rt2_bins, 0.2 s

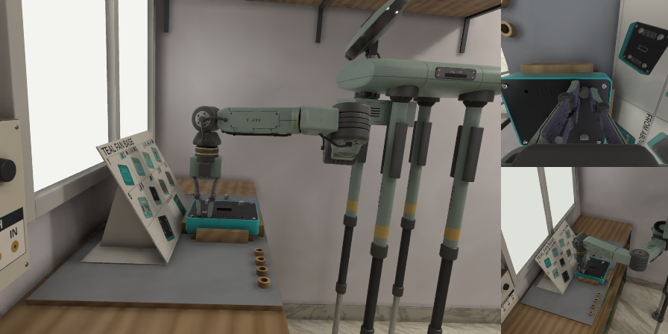R 670 261 852, 0 1 -100, 100 -1 0, 16. Base. Camera 600 1152 1144, -5 -98 -19, -100 4 6

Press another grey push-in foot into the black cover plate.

0 129 128 136 128 128 128 236 128 128 128
